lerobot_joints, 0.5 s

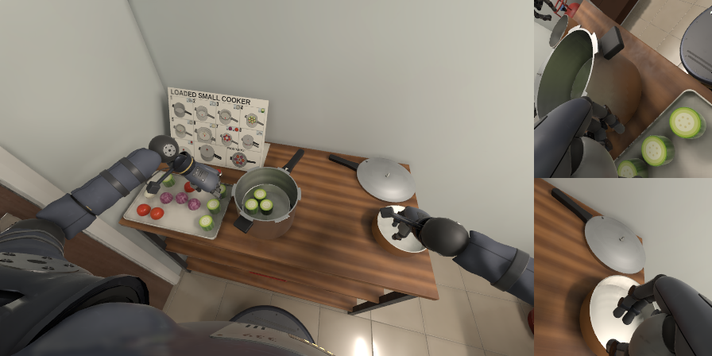R joints 48 64 -80 119 22 -67 85, 472 -284 131, 0 0 -100, 96 -26 0, 26, tips 15 27 125, 24 68 125, 7 67 126, -10 40 66, -21 39 59. L joints 16 54 -24 99 79 -75 -79, 453 317 118, 19 16 -97, 5 98 17, 38, tips 15 -10 124, 15 -83 125, 6 -44 74, -10 -40 66, -21 -39 60. Torso joints 823. Base. Camera 122 20 727, 58 16 -80, 26 -96 0
{"right_j1.pos": 47.9, "right_j2.pos": 63.9, "right_j3.pos": -79.8, "right_j4.pos": 118.8, "right_j5.pos": 22.0, "right_j6.pos": -67.4, "right_j7.pos": 85.4, "right_grip.pos": 27, "right_thumb_x.pos": 15.2, "right_thumb_y.pos": 26.8, "right_thumb_z.pos": 124.8, "right_index_x.pos": 23.6, "right_index_y.pos": 67.5, "right_index_z.pos": 125.5, "right_middle_x.pos": 6.5, "right_middle_y.pos": 67.2, "right_middle_z.pos": 125.6, "right_ring_x.pos": -9.9, "right_ring_y.pos": 40.0, "right_ring_z.pos": 65.8, "right_little_x.pos": -21.0, "right_little_y.pos": 38.7, "right_little_z.pos": 59.5, "left_j1.pos": 15.5, "left_j2.pos": 53.8, "left_j3.pos": -24.2, "left_j4.pos": 99.2, "left_j5.pos": 78.7, "left_j6.pos": -74.5, "left_j7.pos": -78.7, "left_grip.pos": 40, "left_thumb_x.pos": 14.9, "left_thumb_y.pos": -10.3, "left_thumb_z.pos": 124.3, "left_index_x.pos": 15.3, "left_index_y.pos": -83.1, "left_index_z.pos": 125.4, "left_middle_x.pos": 6.2, "left_middle_y.pos": -43.7, "left_middle_z.pos": 74.1, "left_ring_x.pos": -9.5, "left_ring_y.pos": -40.4, "left_ring_z.pos": 65.5, "left_little_x.pos": -21.0, "left_little_y.pos": -38.8, "left_little_z.pos": 59.5, "t1.pos": 823.3, "forward.pos": 0.0, "left.pos": 0.0, "turn_left.pos": 0.0}

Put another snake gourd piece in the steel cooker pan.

{"right_j1.pos": 47.9, "right_j2.pos": 63.9, "right_j3.pos": -79.8, "right_j4.pos": 118.8, "right_j5.pos": 22.0, "right_j6.pos": -67.4, "right_j7.pos": 85.4, "right_grip.pos": 27, "right_thumb_x.pos": 15.3, "right_thumb_y.pos": 26.6, "right_thumb_z.pos": 124.8, "right_index_x.pos": 23.6, "right_index_y.pos": 67.1, "right_index_z.pos": 125.4, "right_middle_x.pos": 6.5, "right_middle_y.pos": 67.2, "right_middle_z.pos": 125.6, "right_ring_x.pos": -9.9, "right_ring_y.pos": 40.3, "right_ring_z.pos": 65.3, "right_little_x.pos": -20.6, "right_little_y.pos": 38.6, "right_little_z.pos": 59.4, "left_j1.pos": 14.9, "left_j2.pos": 52.4, "left_j3.pos": -25.1, "left_j4.pos": 96.8, "left_j5.pos": 77.6, "left_j6.pos": -72.9, "left_j7.pos": -80.7, "left_grip.pos": 40, "left_thumb_x.pos": 14.9, "left_thumb_y.pos": -10.6, "left_thumb_z.pos": 124.3, "left_index_x.pos": 15.3, "left_index_y.pos": -83.3, "left_index_z.pos": 125.4, "left_middle_x.pos": 6.2, "left_middle_y.pos": -43.7, "left_middle_z.pos": 73.8, "left_ring_x.pos": -9.6, "left_ring_y.pos": -40.5, "left_ring_z.pos": 65.5, "left_little_x.pos": -21.4, "left_little_y.pos": -38.9, "left_little_z.pos": 58.7, "t1.pos": 823.3, "forward.pos": 0.0, "left.pos": 0.0, "turn_left.pos": 0.0}
